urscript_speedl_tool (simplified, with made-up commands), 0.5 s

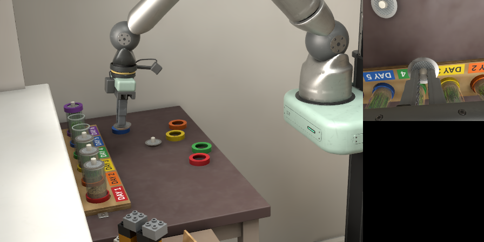R -189 546 1466, -13 99 -4, 28 0 -96, 11. Camera 659, -2 36 93, 100 5 0

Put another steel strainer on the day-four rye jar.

speedl(in_tool([-0.188, -0.049, -0.021, 0.00, 0.00, 0.00]), a=5)
rq_move(236)
